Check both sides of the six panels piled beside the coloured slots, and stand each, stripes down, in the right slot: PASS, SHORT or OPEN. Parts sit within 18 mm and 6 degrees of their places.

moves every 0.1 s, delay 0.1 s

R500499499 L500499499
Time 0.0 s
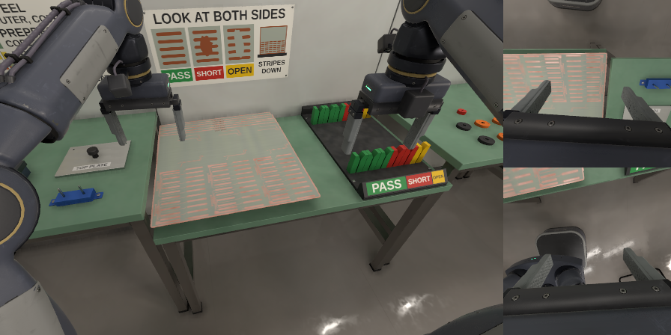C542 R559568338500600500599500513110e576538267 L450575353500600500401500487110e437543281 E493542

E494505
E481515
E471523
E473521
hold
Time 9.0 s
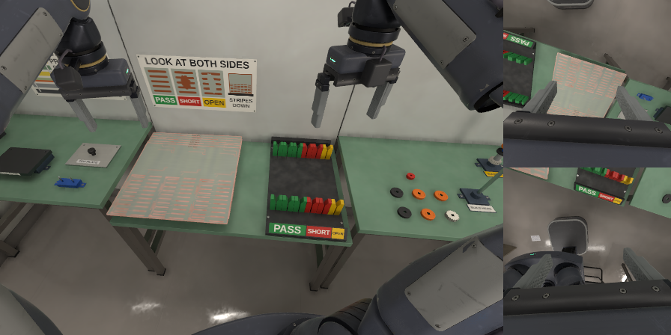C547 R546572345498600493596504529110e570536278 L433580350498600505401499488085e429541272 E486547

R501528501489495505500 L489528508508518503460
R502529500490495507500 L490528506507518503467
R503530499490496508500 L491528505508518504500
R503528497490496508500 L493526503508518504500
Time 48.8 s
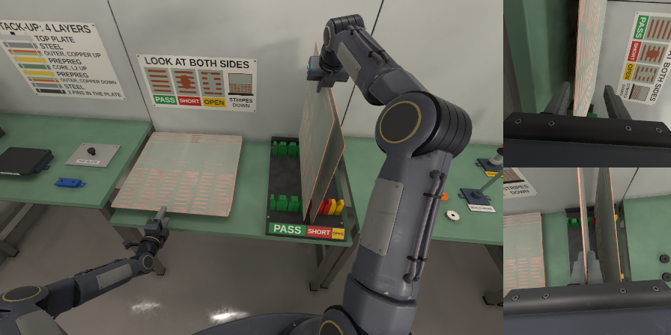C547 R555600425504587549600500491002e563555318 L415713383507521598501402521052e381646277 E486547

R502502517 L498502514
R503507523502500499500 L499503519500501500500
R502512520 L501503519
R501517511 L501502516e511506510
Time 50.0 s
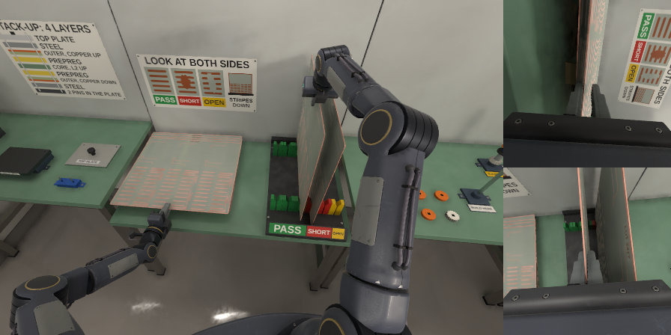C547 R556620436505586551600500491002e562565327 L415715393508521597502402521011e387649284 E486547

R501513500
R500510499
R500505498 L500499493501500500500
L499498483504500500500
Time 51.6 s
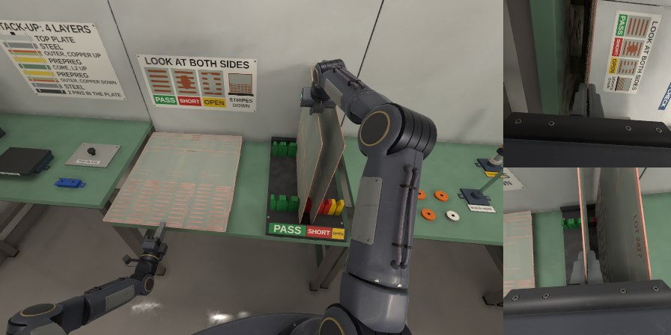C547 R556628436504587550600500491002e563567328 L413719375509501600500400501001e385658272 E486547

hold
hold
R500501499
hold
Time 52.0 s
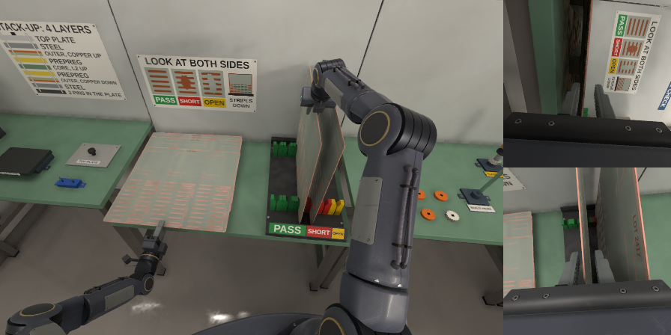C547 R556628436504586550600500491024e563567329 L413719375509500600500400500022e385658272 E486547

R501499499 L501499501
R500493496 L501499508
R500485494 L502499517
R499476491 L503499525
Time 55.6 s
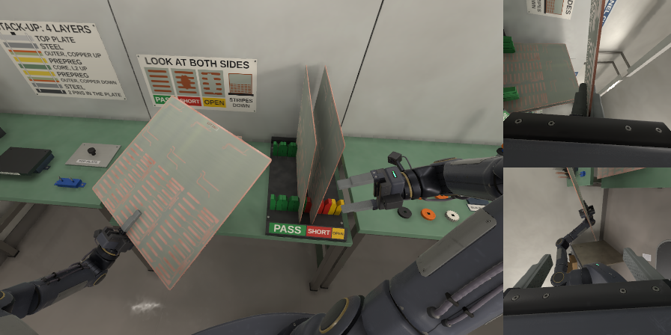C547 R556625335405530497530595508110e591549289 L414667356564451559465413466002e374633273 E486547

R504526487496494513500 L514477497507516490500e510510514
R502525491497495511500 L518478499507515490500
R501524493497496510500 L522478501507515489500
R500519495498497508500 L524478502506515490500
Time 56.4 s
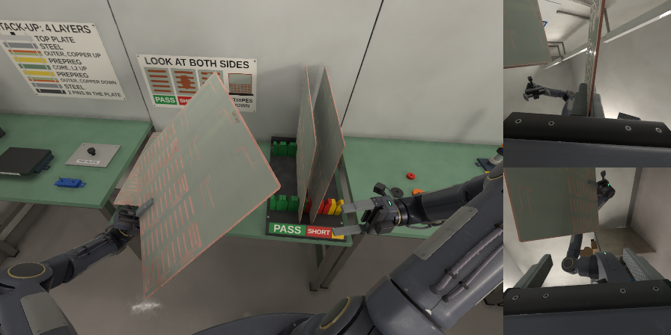C547 R557639331401508487507600502110e602567301 L428653356570433525437426477002e383636286 E486547

hold
R500499499 L500497499501501497500
hold
hold
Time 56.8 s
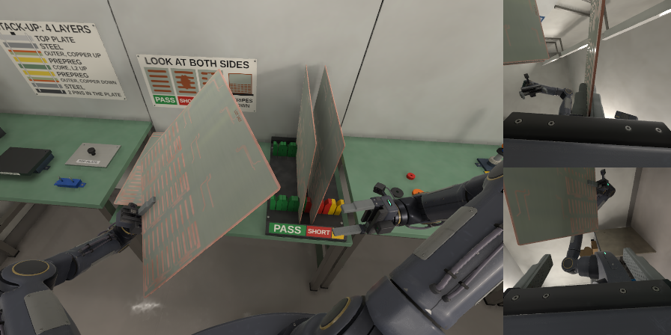C547 R557639331401508487507600502110e602567301 L430652356570432523435427479002e384636288 E486547

hold
hold
hold
L499496498
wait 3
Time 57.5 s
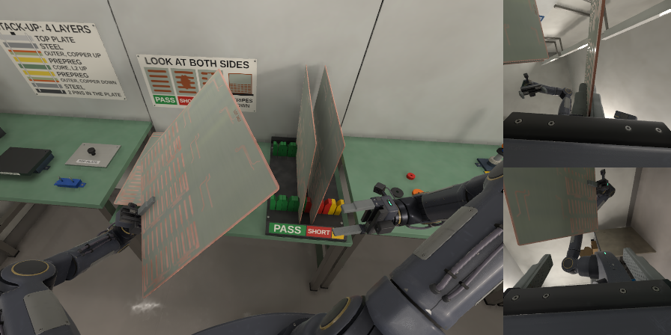C547 R557639331401508487507600502110e602567301 L429652356570432523435427479002e384636288 E486547

R494492504501501498460
R488484510502502496460
R481475517504503494460
R476469522505504492500
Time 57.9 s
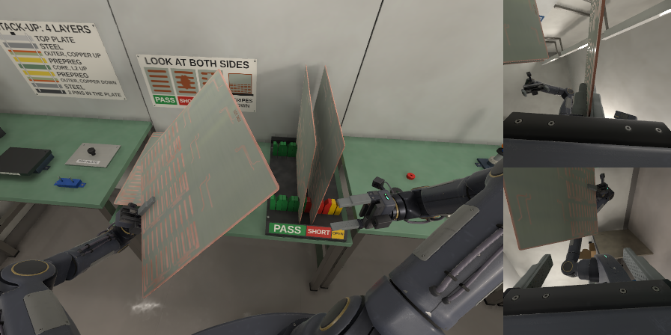C547 R553634335401513490513599505102e598561299 L429652356570432523436427479002e384636288 E486547

R473465525505505491460
R472463526505505491460
R473464526505505492473
R473463526506505492500
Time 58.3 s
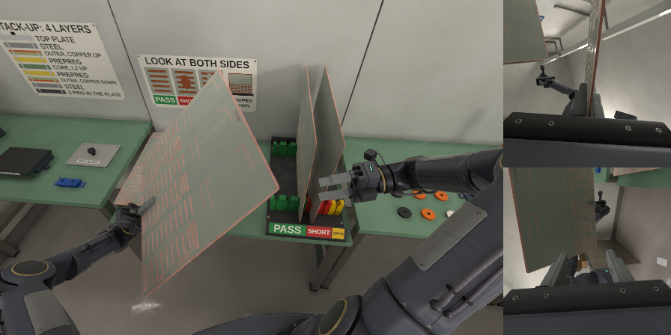C547 R541619346404526497526596511046e588549292 L429652356570432523435427479002e384636288 E486547

R473463526506505491500
R472462526505506491500
R472462527505506491500
R472463526506505491500
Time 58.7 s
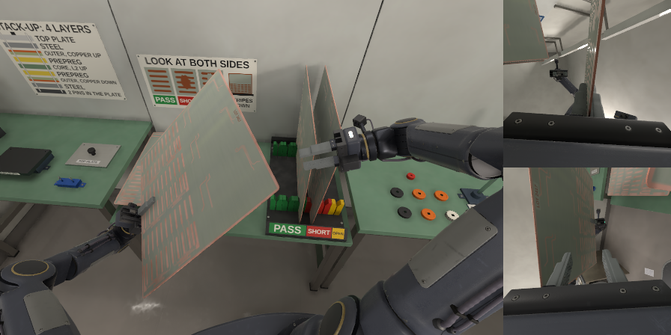C547 R531606356407537506538592515046e582543287 L429652356570432523435427479002e384636288 E486547

R472464525506505491500
R471464524506506491500
R469464524506506490500
R467466521506506490500
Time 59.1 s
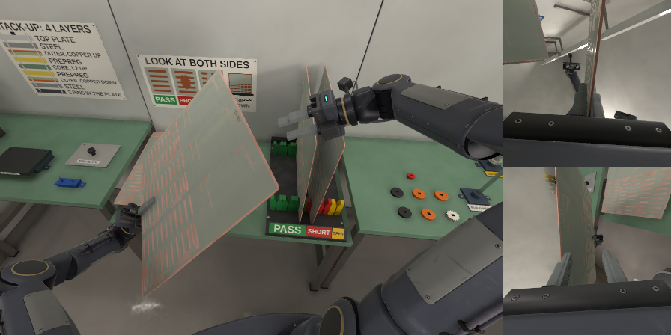C547 R519591367414549516551584519046e578540283 L429652356570432523435427479002e384636288 E486547

R464479512506506490500
R459491502506505491500
R459510496504504494500
R461523494502502497500
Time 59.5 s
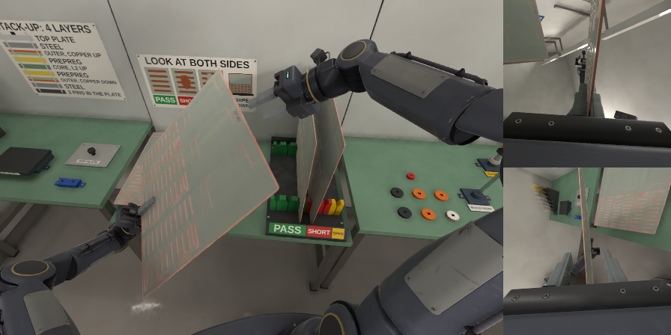C547 R500585371424559527564574521046e574539283 L429652356570432523435427479002e384636288 E486547

R467528495
R474524496500500500460
R480518497500500500460
R484514497500500500460
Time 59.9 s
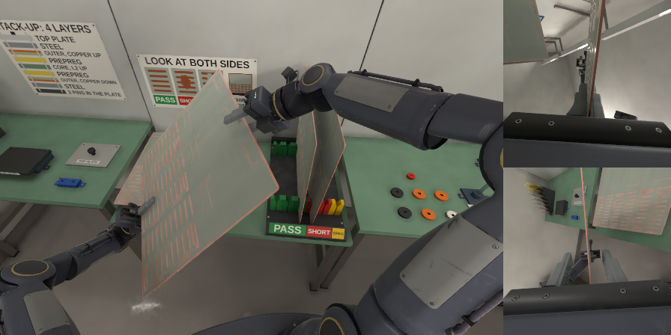C547 R489594370424559527565573521046e573540287 L429652356570432523435427479002e384636288 E486547

R491509497500500500460
R498503498500500500471
hold
hold
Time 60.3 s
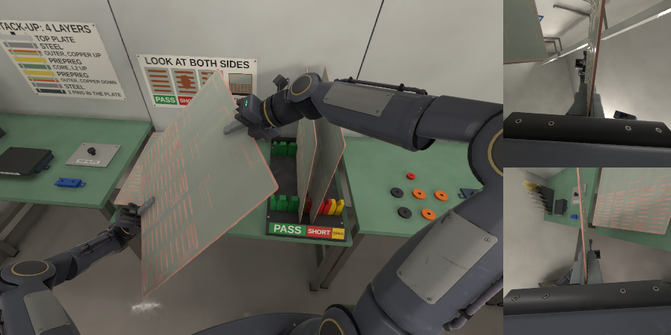C547 R486598370424559527565573521001e572540290 L429652356569432523435427479002e384636288 E486547

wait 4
R502499498
hold
hold
hold
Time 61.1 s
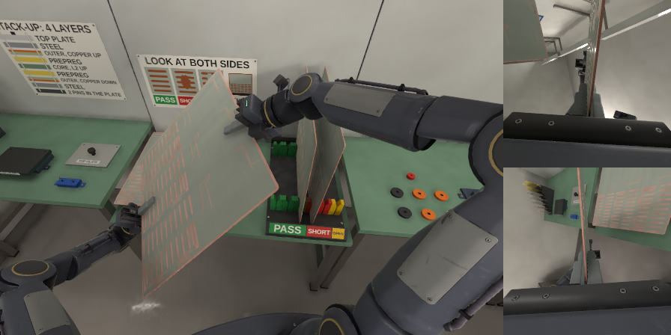C547 R486598369424559528565573521002e572540290 L430652356570432523435427479002e384636288 E486547

L500499499500500500540
L500499499500500500540
L501499499500500500540
L501499499500500500540
L501499499500500500535
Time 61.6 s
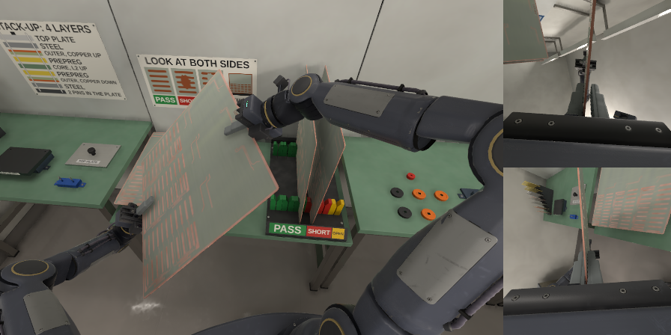C547 R486598370425560528566572521002e572540290 L429652356570432523435427479017e384636288 E486547

hold
hold
hold
R505492500 L497503498499498501500
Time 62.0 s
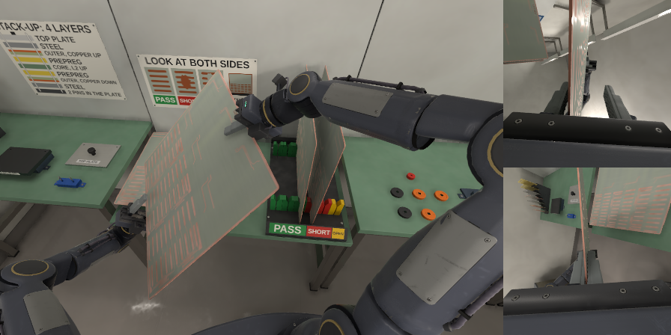C547 R486598369426561528567571521002e572540290 L429652356570432523435427479052e384636288 E486547

R513484503500500504500 L490511496497495503500
R519477503501501502500 L481519495494492505500
R521471498502503498500 L475526494492489507500
R514473490503504494500 L473529494490486508500
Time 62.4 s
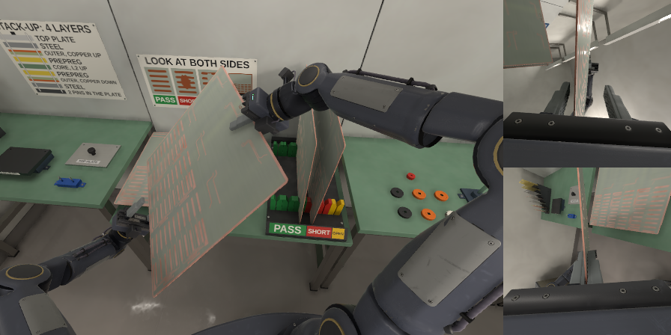C547 R491594371426562527568571521002e572540288 L425656355570436530439424479052e382636284 E486547

R502480481504504490500 L477528494490485509500
R492489476503505488500 L482526495490486509500e486495478
R487494475501504488500 L486524496490486508500
R486496476500505489500 L488523497489486508500
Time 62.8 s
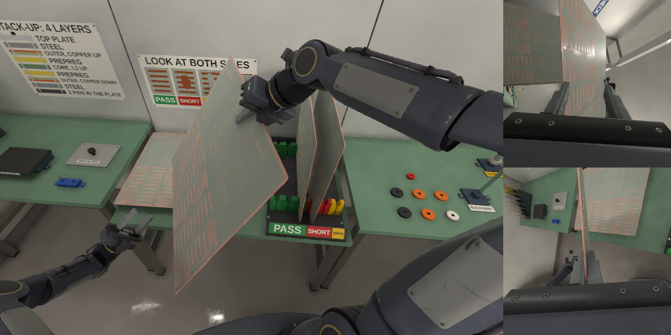C547 R494586365443574536582555518002e572537279 L416668354569450552453414479052e376635276 E486547

R486497476500506490500 L491522497489486509500
R487499475500508491500 L492521497490486509500
R487500473499510491500 L493521497490486509500
R489500474498512492500 L493521499489486508500
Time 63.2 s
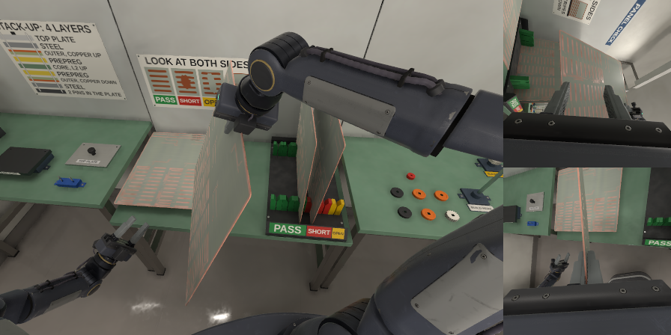C547 R488586354468584544594533506002e568536280 L411679352559470574470406486052e371630267 E486547

R491501475498514492500 L494522502489486508500
R492501475498516493500 L495523506490486509500
R493502476498516494500 L498523511490486509500
R495501478497516496500 L501523518490486508500e501507499
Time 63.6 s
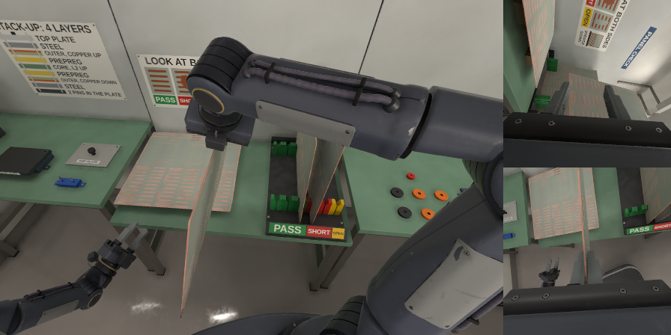C547 R484588345489588546597520485002e562535284 L408687354547486587481402494052e370628264 E486547

R497501479498518496500 L505525527489485508500e504514504
R497501480498518497500 L509527535489486509500
R499501481498518497500 L512527541490487508500
R501501483498518497500 L513527545491488508500
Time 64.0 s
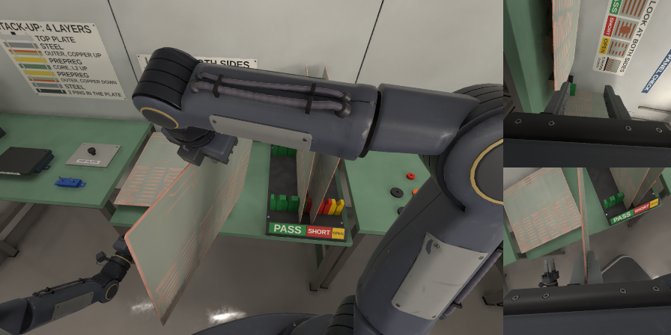C547 R482589336510590542589511456002e551535289 L410700367527507596494401508052e373635269 E486547

R504501484498518497500 L512527545492488507500
R509501484497519497500 L510524542493490506500
R516501485497518498500 L505518532495493504500
R529500486498516498500 L502511520497496502500
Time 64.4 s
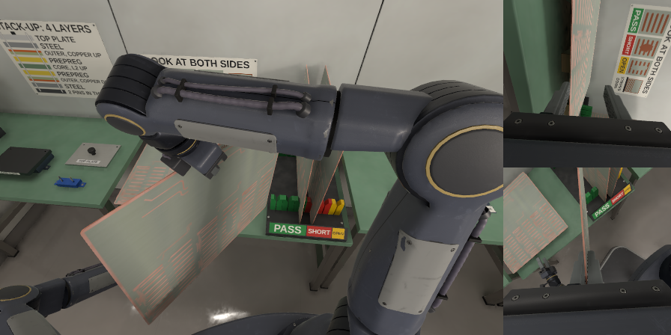C547 R484591330524591534576504435002e546536290 L414710383513518598501402518052e380643278 E486547

R545500486498513498500 L501505509
R557499489498508498500 L501500502500499501500
R561498492499504499500 L501498499
R561497495
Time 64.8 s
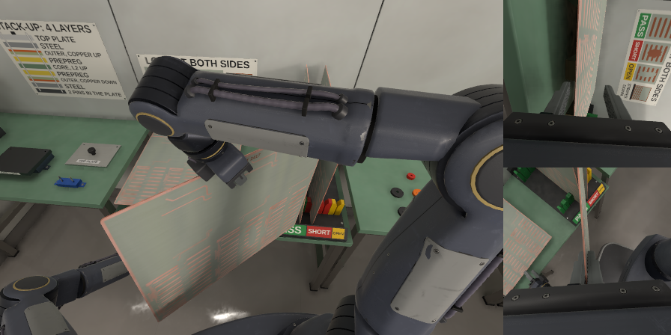C547 R503592325532592524562499421002e560534281 L414713388509521597502402520052e384645283 E486547

R560497498501500500500
R557497508
R551497521
R545497533
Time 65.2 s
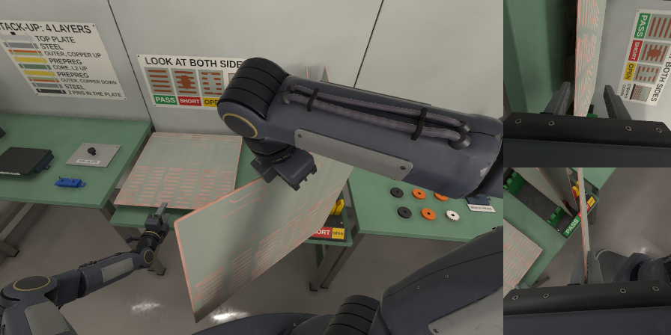C547 R524592326531592525562500422002e573536271 L414713388508521598502402520052e384645283 E486547

R540497541
R535497540501499499500
R530497535501496499500
R528497521501491499500
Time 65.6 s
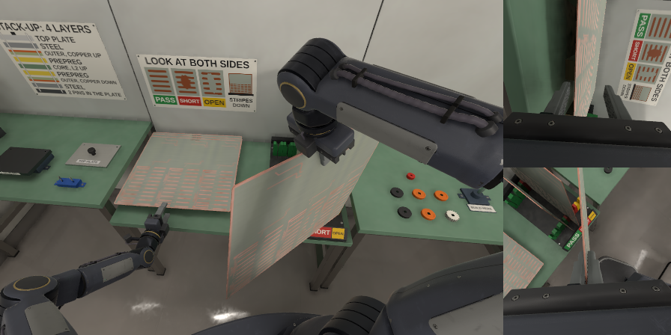C547 R541592341531592525562500422002e575536268 L414713388508521597502402521052e384645283 E486547

R532496509500485500500
R538496504500482500500
R540497509500482499500
R540497520501483499500
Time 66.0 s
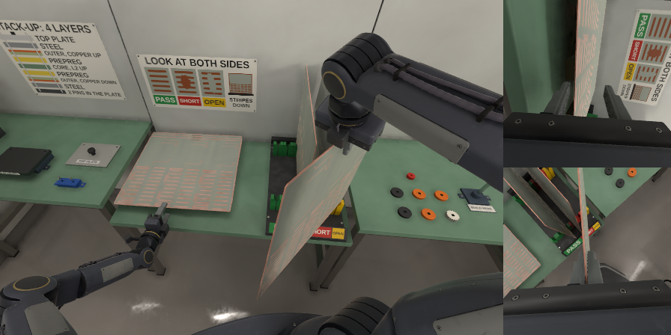C547 R555592348525592531577501436002e579538261 L414713388508521597502402520052e384645283 E486547

R537497531501485499500
R536497539501486499500
R534497544501487498500
R532499546502487498500
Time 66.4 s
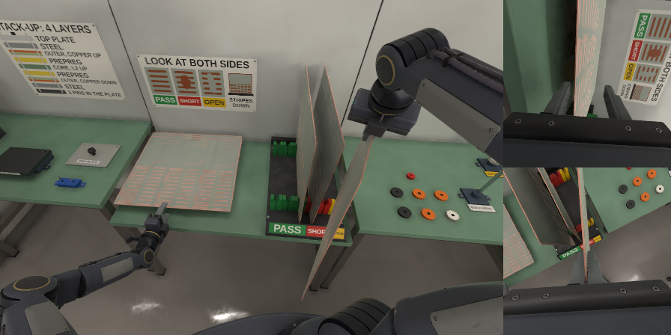C547 R570592360516592536590501457002e577537261 L414713388508521597502402521052e383645283 E486547

R530502547503487498500
R529504549504486498500
R525505551505487497500
R521506553505489497500
